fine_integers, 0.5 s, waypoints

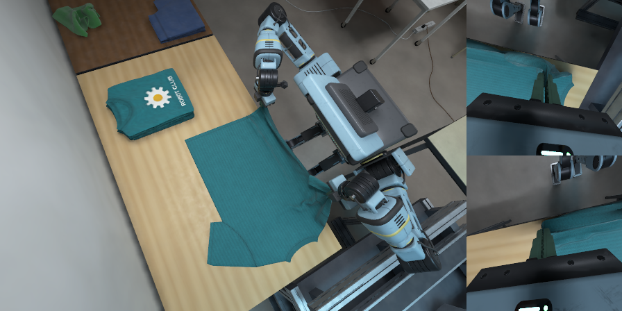R 359 -277 92, -16 0 -99, 0 100 0, 2. L 357 229 183, -12 0 -99, -1 100 0, 5. Base. Camera 852 132 1005, -25 -24 -94, -88 45 12
35944,-27652,9213,33,-29834,49,176,35682,22934,18337,209,-30248,39,475,0,0,0

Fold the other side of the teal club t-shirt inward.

39292,-27966,9172,33,-31379,52,0,43020,22797,17233,146,-32838,-7,604,-2,0,0
